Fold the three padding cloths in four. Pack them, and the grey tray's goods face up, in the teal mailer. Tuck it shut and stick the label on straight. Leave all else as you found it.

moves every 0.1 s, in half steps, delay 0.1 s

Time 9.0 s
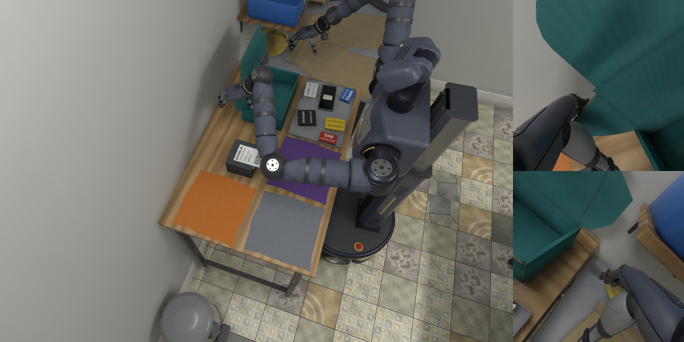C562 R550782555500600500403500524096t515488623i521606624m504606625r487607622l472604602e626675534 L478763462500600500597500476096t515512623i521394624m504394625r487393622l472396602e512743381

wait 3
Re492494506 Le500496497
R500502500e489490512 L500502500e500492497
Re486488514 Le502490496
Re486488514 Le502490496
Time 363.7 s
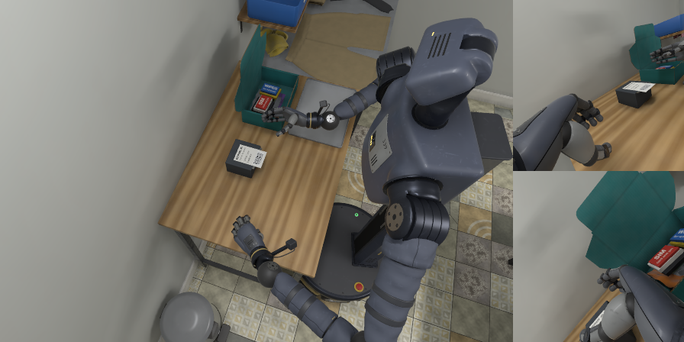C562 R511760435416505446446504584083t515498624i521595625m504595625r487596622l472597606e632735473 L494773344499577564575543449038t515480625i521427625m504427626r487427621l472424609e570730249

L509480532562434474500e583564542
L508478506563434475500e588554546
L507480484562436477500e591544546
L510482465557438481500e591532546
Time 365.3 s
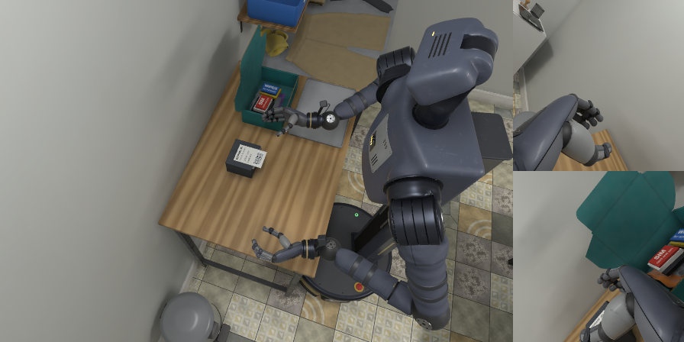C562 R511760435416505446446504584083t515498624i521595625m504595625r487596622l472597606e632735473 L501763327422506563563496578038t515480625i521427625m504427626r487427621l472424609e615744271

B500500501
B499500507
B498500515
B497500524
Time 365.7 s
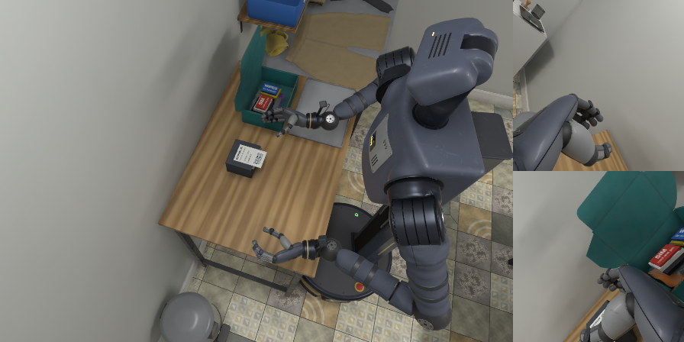C562 R510760432418505443443504582083t515498624i521595625m504595625r487596622l472597606e630735473 L503763324421506561561496580038t515480625i521427625m504427626r487427621l472424609e618744271

B495500532
R500500497 B494500540
L502500499 B493500547
B493500554
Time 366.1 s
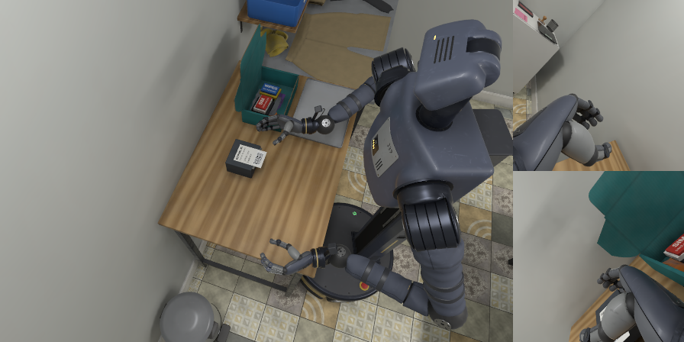C562 R505760419426505433434504575083t515498624i521595625m504595625r487596622l472597606e620735475 L512763311414506550550496586038t515480625i521427625m504427626r487427621l472424609e631744272

B492500560
R499498498 B491499566
L502500499 B490499571
B489499575
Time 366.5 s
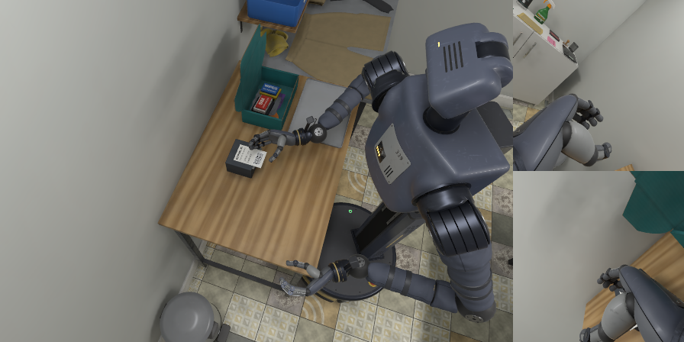C562 R501760399438505421422504562083t515498624i521595625m504595625r487596622l472597606e602735474 L526763294406506534534496594038t515480625i521427625m504427626r487427621l472424609e653744278

B488499578
B488499580
B489499582
B489499583
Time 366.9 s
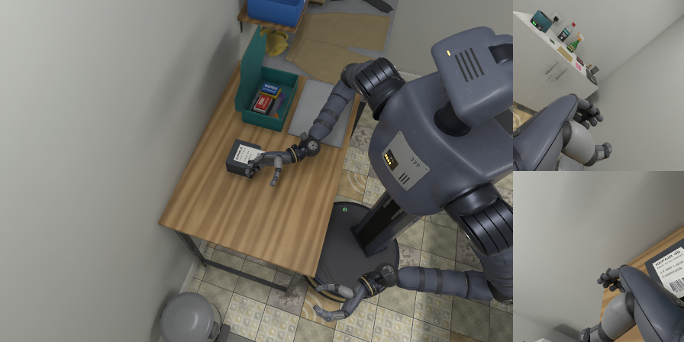C562 R501760372459505409409504541083t515498624i521595625m504595625r487596622l472597606e582735469 L551763276401506511511496599038t515480625i521427625m504427626r487427621l472424609e677744290

B488499584
B488499583
B489499581
B489499578
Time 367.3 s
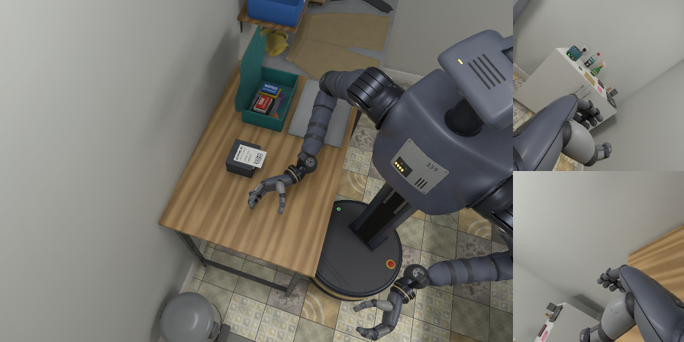C562 R509760342485505401401504515083t515498624i521595625m504595625r487596622l472597606e562735459 L584763264402506483483496598038t515480625i521427625m504427626r487427621l472424609e699744309

B489499574
B490499570
B491499566
B492499560
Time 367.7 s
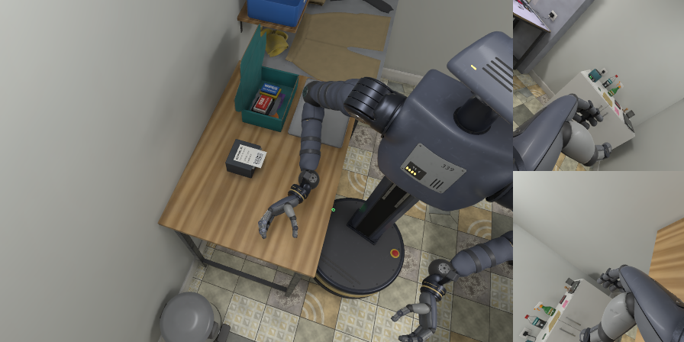C562 R519760324504505400400504496083t515498624i521595625m504595625r487596622l472597606e548735447 L607763261406506466465496594038t515480625i521427625m504427626r487427621l472424609e713744330

B492499554
R498502501 B493499547
B495499540
L497500500 B496499531
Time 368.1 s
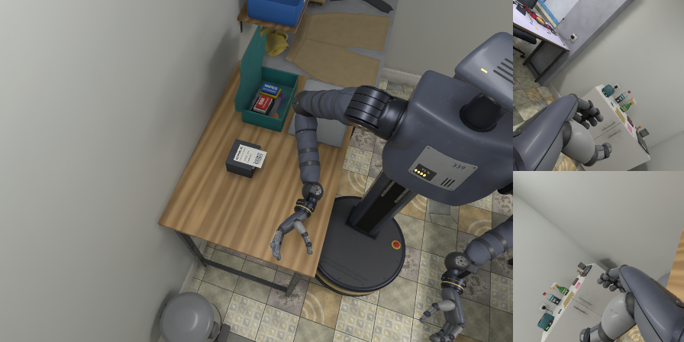C562 R530760310519505402402504481083t515498624i521595625m504595625r487596622l472597606e539735437 L626763261413506451451496587038t515480625i521427625m504427626r487427621l472424609e720744345

B497499524
B498500516
R498498501
B495500502
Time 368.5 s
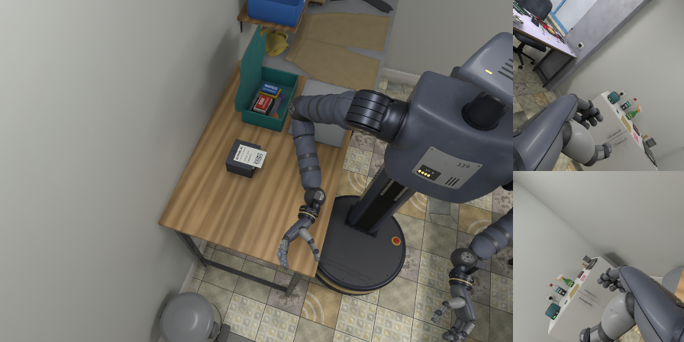C562 R533760307523505403403504477083t515498624i521595625m504595625r487596622l472597606e537735433 L631763262415506448448496585038t515480625i521427625m504427626r487427621l472424609e722744350

R498500501 B486500500
L500498503 B473500499
B462500497
B452500496
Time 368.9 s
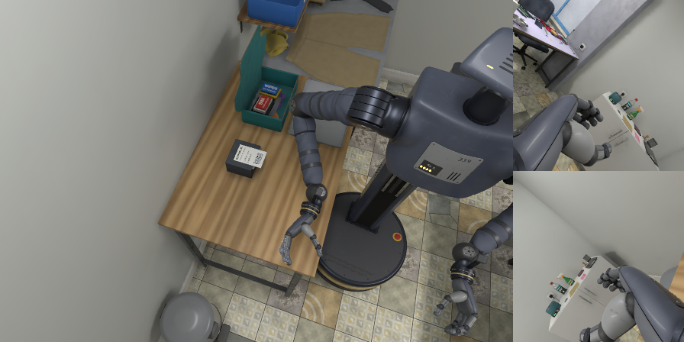C562 R538760318524506403403504476083t515498624i521595625m504595625r487596622l472597606e541735442 L636763273415506447447496585038t515480625i521427625m504427626r487427621l472424609e726744360

B445500496
B439500497
B435500498
B434500498
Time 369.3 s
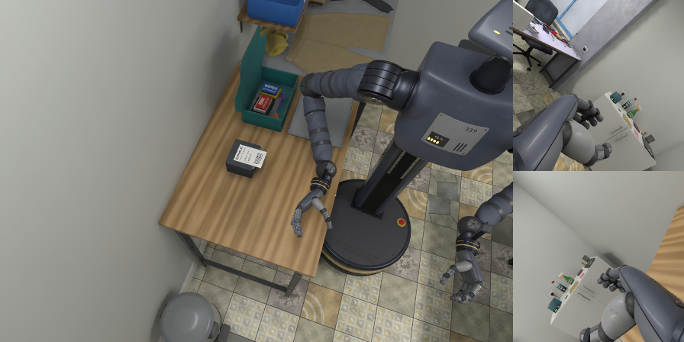C562 R547760339524506403403504477083t515498624i521595625m504595625r487596622l472597606e552735466 L646763294415506448447496585038t515480625i521427625m504427626r487427621l472424609e737744383

B436500498
B439500498
B445500498
B453500499
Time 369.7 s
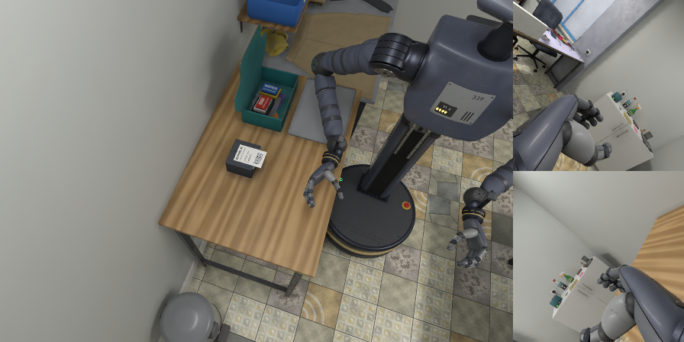C562 R560760366523505403403504477083t515498624i521595625m504595625r487596622l472597606e563735490 L658763321415505448448496585038t515480625i521427625m504427626r487427621l472424609e748744407

B463500499
R499502496 B474500499
B486500499
B496500498
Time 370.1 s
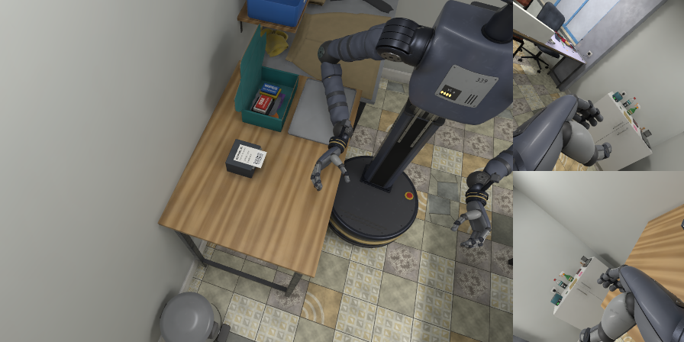C562 R564760376523505403403504477083t515498624i521595625m504595625r487596622l472597606e568735501 L662762330415505448448496585038t515480625i521427625m504427626r487427621l472424609e753744417

B501500495
B502500489
B502500482
B502500474
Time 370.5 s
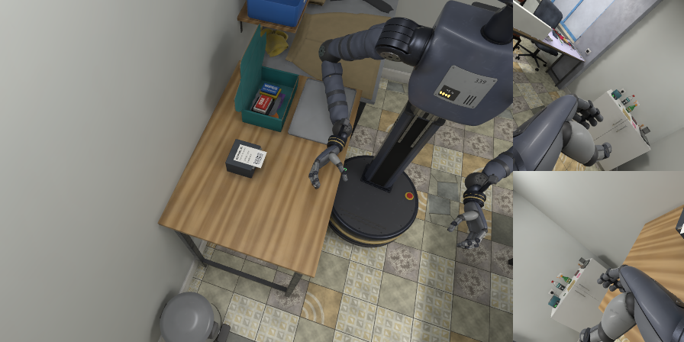C562 R561760378519505402402504481083t515498624i521595625m504595625r487596622l472597606e570735504 L657763328413506451451496587038t515480625i521427625m504427626r487427621l472424609e752744414

B502500466
R498500501 B502500459
L497500500 B503500453
L497500500 B504500448
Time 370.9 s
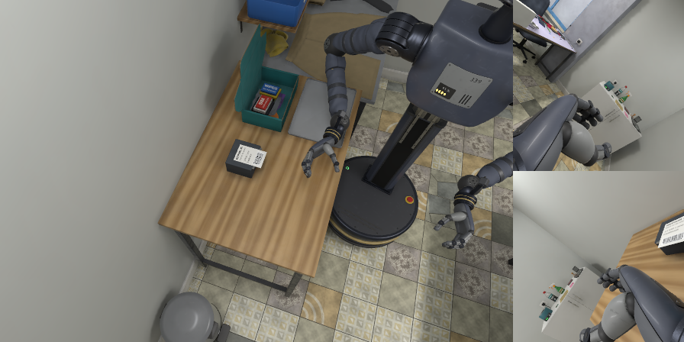C562 R552760391506505400400504494083t515498624i521595625m504595625r487596622l472597606e577734513 L641763329407506464463496593038t515480625i521427625m504427626r487427621l472424609e747744402

B504500442
B504500437
B504500432
B505500428
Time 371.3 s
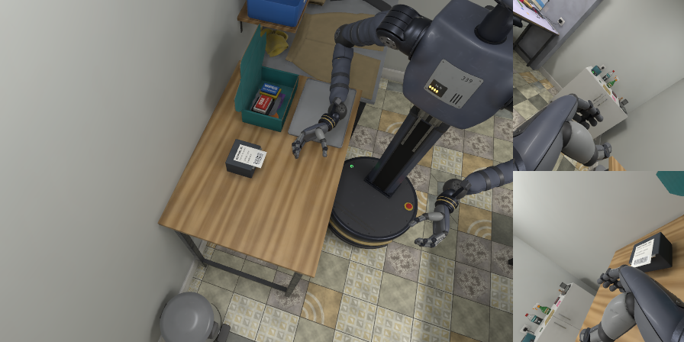C562 R544760409489505401401504511083t515498624i521595625m504595625r487596622l472597606e590734526 L621763333402506480479496598038t515480625i521427625m504427626r487427621l472424609e737744386

R498500501 B505500425
B505500422
B505500419
R501500502 L500500503500502500500 B506500416
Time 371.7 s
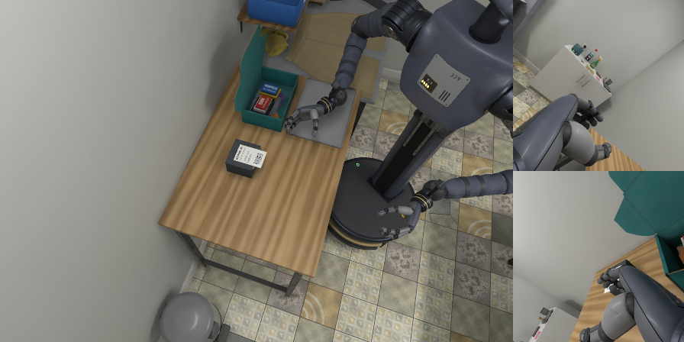C562 R537760439464505407407504537083t515498624i521595625m504595625r487596622l472597606e610734539 L592763345400506506506496600038t515480625i521427625m504427626r487427621l472424609e720744368

B506500415
L500500500 B505500415
B505500415
B506500415
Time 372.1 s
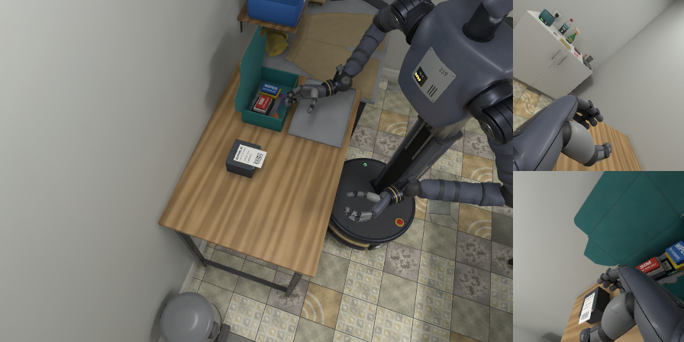C562 R539760469441505419419504559083t515498624i521595625m504595625r487596622l472597606e635734547 L568763365405506532532496595038t515480625i521427625m504427626r487427621l472424609e698744354

B506500416
B505500417
B505500420
B505500423
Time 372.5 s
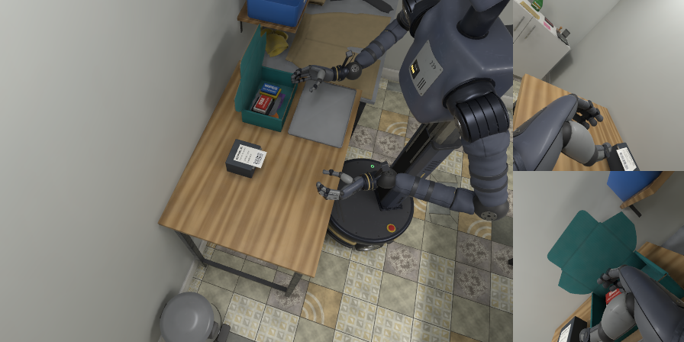C562 R547760496423505436436504577083t515498624i521595625m504595625r487596622l472597606e659734549 L550763388416506554554496584038t515480625i521427625m504427626r487427621l472424609e673744346

B505500426
B505500430
B505500435
R499500498 B504500440
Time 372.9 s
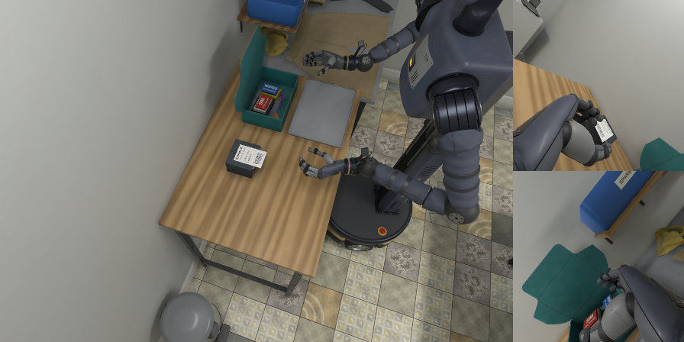C562 R559760517412505453453504588083t515498624i521595625m504595625r487596622l472597606e680734545 L540763410429506570570496572038t515480625i521427625m504427626r487427621l472424609e651744344

B504500444
B503500450
B503500457
L500500497 B503500464
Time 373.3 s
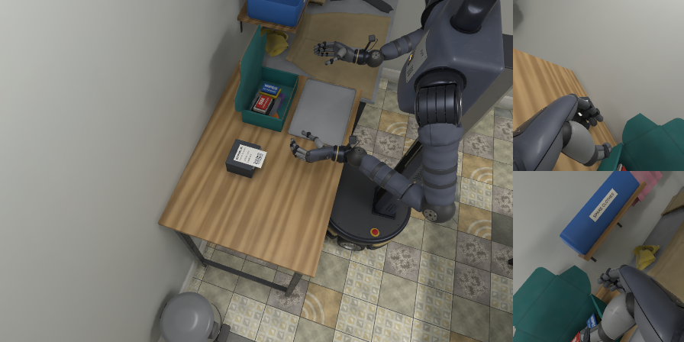C562 R569760528407505465465504594083t515498624i521595625m504595625r487596622l472597606e695734540 L536763425438506578578496562038t515480625i521427625m504427626r487427621l472424609e635744345

B503500470
R499500498 B502500476
L500500500500498500500 B501500483
R499500498 L502500499 B500500491
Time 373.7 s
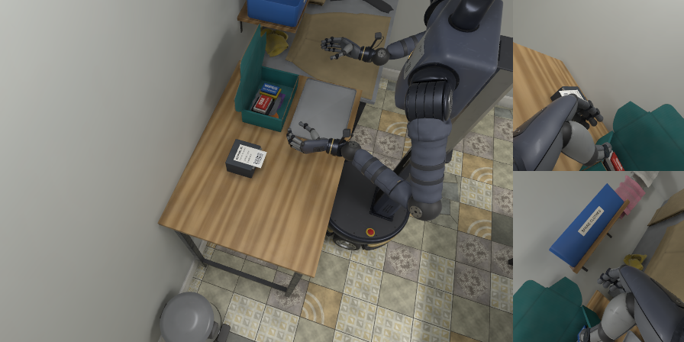C562 R575760534404505472472504596083t515498624i521595625m504595625r487596622l472597606e701734536 L534763434444506583583496556038t515480625i521427625m504427626r487427621l472424609e628744347

hold
hold
L499500498
hold
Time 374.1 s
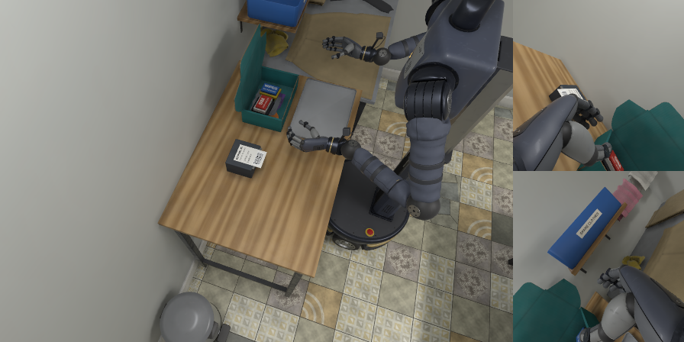C562 R575760534404505472473504596083t515498624i521595625m504595625r487596622l472597606e702735536 L535763434444506583583496556038t515480625i521427625m504427626r487427621l472424609e627744347

hold
hold
Rt513492499i500497501m500511499r500508499l499508496
Rt513486498m500514498r499514497l498508496
Rt512483496i500498501m500514498r498513497l497506497
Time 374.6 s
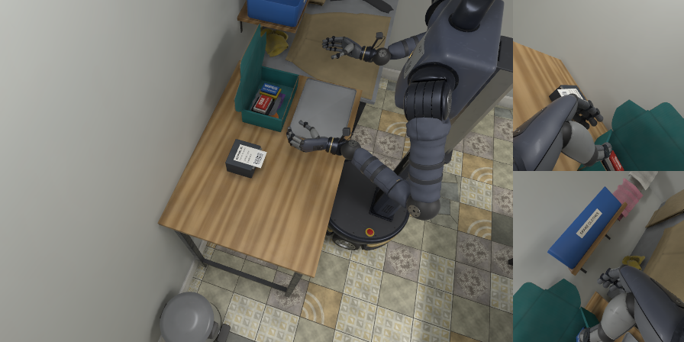C562 R575760534404505472472504596094t525490623i521593626m504605625r487603621l471603603e702735536 L535763434444506583583496556038t515480625i521427625m504427626r487427621l472424609e627744347

Rt512483493i500501501m500514497r498513496l497504498
Rt513485491m500514496r499513495l498504497
Rt514490492i500504500m500514495r499513494l499504497
Rt514492492i500506499m500510496r499511494l499504497
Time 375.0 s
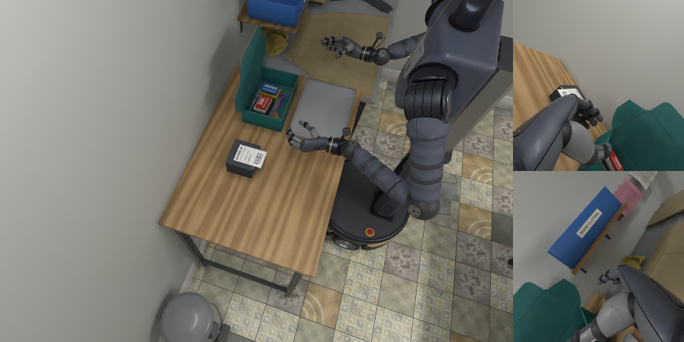C562 R575760534404505472472504596096t540473615i521595627m504622620r485621615l469606602e701735536 L534763434444506583583496556038t515480625i521427625m504427626r487427621l472424609e627744347

Rt513496494i500507499m500507498r499508496
Rt513499495i500506498m500505498r500505497
Rt514499494m500505499r500504498l499504497
Rt514498492m500504499r500504498
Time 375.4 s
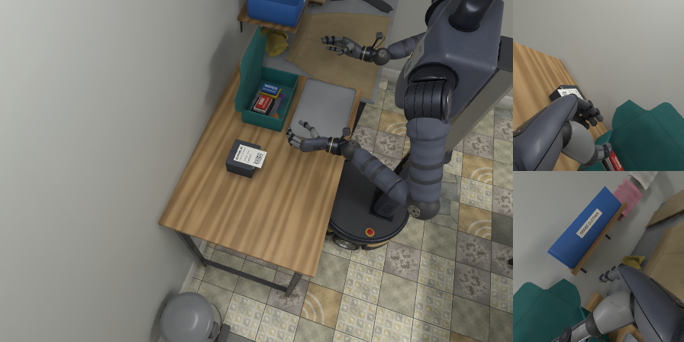C562 R575760534404505472472504596096t558474610i520600626m504631617r485629610l469607601e702735536 L534763434444506583583496556038t515480625i521427625m504427626r487427621l472424609e627744347

Rt514498491m500504499l499504497
Rt513497490m500504498r500503499l499504497 Lt508508500i500493500m500494500r500492500l501496500
Rt513499490m500504498r500502499l499504497 Lt507518501i500490501m500491502r501490501l502495500
Rt512500490m500504498l499504497 Lt507516501i499491501m500490502r501490501l502491499
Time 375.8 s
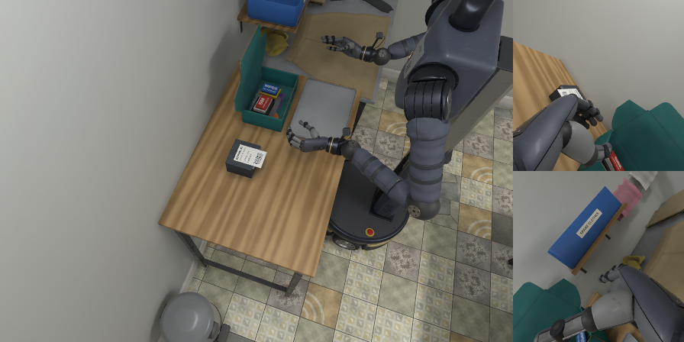C562 R575760534404505472472504596096t574475601i520600626m504636615r484633608l468609599e702735536 L534763434444506583583496556046t519484625i521423626m504424626r487422621l473422609e627744347

Rt512501490m500503499l499504497 Lt506519498i499494500m500490501r500490500l500491499
Rt511502491l499504497 Lt506520496i500495500m500490500r499490500l499492498
Rt509503492l499504497 Lt506518496i500496500m500490500r499490500l498492498
Rt510502489l499504497 Lt505514496m500490500r499490499l498492498
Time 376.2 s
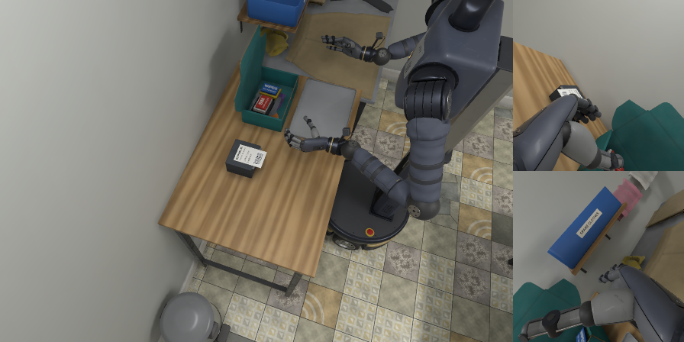C562 R575760534404505472472504596096t592480589i520600626m504639614r484634608l467614596e702735536 L534763434444506583583496556086t528512622i520413626m504409627r487407622l473410607e627744347

Rt509501489l499503497 Lt506512495i500497500m500490499r499490499l498492497
Rt507501492l499503497 Lt507512493m500490499r499490498l498492497
Rt507503491 Lt507511493m500490498r499490498l498492497
Rt508502488 Lt506507495i500498500m500490498r499490497l498492496
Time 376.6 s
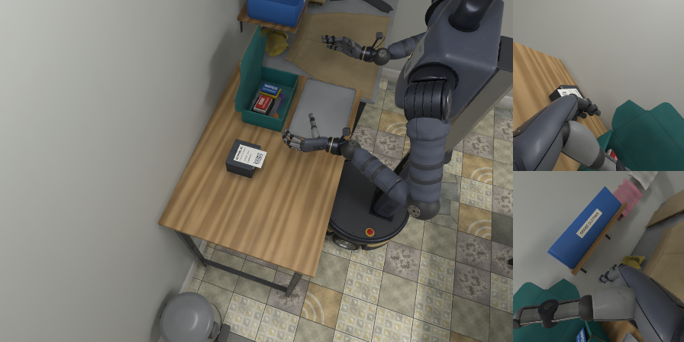C562 R575760534404505472472504596096t601484580i520600626m504639614r484634608l466617592e702735536 L534763434444506583583496556096t535526616i520411626m504398627r486396621l471401604e627744347

Rt507501488 Lm500490498r499490497l498493496
Rt506502490 Lt504502498m500490497r499490496l498493496
R499500498t506503487 Lt505501499i500499501m500490497r500491496l498493495
R490502495t506503486 L497500505t505500499m500490497r500491495l498494496
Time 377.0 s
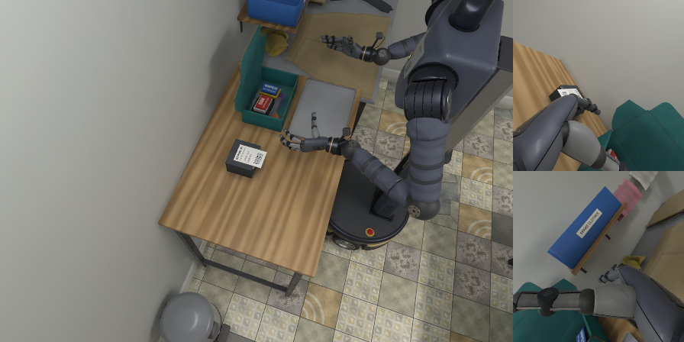C562 R575760534404505472472504596096t611489567i520600626m504639614r484634608l465618592e701735536 L534763434444506583583496556096t541531612i520409626m504385624r485383616l468390599e627744347

R478502490500500503500t505503487 L493500514500500503500t506501497i500498500m500490496r500492496l499497498
R463504487501500504500t504503492 L485500523502500506500t509504495i500495499m500490496r499494497
R452504483502498506500t503503493 L479500528502498506500i500494499m500491496r499496498l499497498
R439504481504498507500t503502491 L472498532502498506500i500497499r500497498
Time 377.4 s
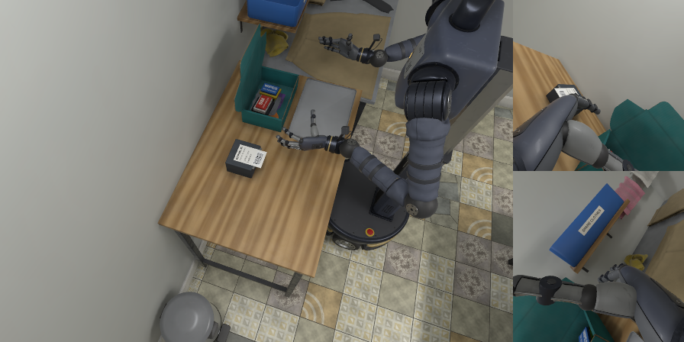C562 R570761532404503472472503596096t618496554i520600626m504639614r484634608l466618591e696741533 L532763438444503583583498556096t551527612i520405627m504372619r485374612l467387596e625748352

R432506482504498507500t503502486 L467498536504500507500t508504494i500498500m500495498r500497499l499497498
R432506484504498507500t503503486 L462500535504500507500t509504493m500496498
R433504492502500509500t502502486 L458500533502498509500t510503493m500496498r500498499l499497498
R433504499502500509500 L455500528502498509500t508500496i501496499m500496498r500497498l499498498
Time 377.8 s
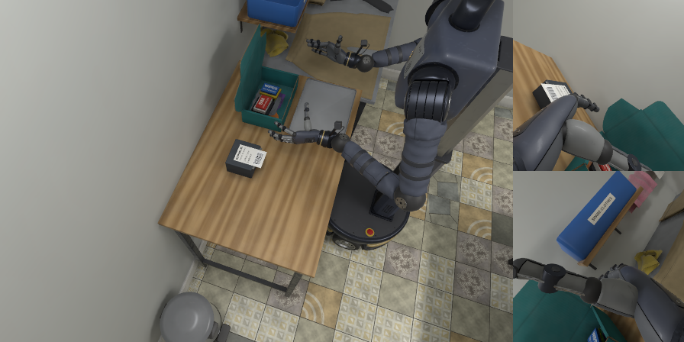C562 R553762529404497471471498596096t622503537i520600626m504639614r484634608l465618591e682749529 L524762446443498582582502557096t563529605i520401626m504364616r485370610l465383593e619753360

R434504506502498506500 L453500524502498509500i501495499l500499499
R437502512502498506500 L447500521502500506500t507500496m500497499l499498497
R435500516501500504500 L443500519501500504500t508501494r500499499
R435500519501500504500 L439500518501500504500t509501493
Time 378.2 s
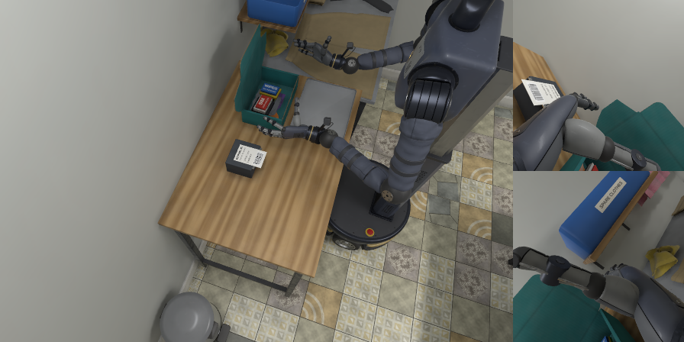C562 R541762530405493470470495595096t622503532i520600626m504639614r484634608l465618592e668753529 L514762450443494582582505558096t571526603i521398625m504360614r485367608l465383593e610756367

R437500522503500503500 L436500517501500504500t509500493
R443500522503500503500 L439500515501500504500t509499493
R450500521 L446500514t508499494
R464500520500502503500e461494512 L457500511501500502500t507498495
